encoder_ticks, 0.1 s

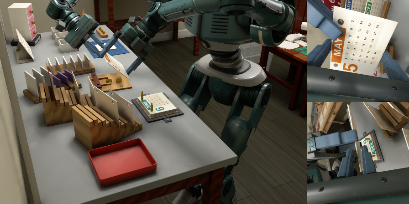R joints 108 56 -113 90 -25 72 -26, 452 -170 1027, -22 78 -58, 61 -36 -71, 16. L joints 115 4 -108 110 -121 59 1, 437 -123 998, 61 -36 -71, -61 36 -70, 99. Torso joints 355. Base. Camera 1125 682 1464, -63 -59 -51, -68 73 0
3278,2680,768,3073,1765,2872,1753,16,3352,2092,821,3304,676,2721,2065,99,355,0,0,2048

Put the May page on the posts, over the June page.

3320,2686,752,3050,1770,2908,1739,16,3353,2092,821,3304,677,2721,2065,93,355,0,0,2048
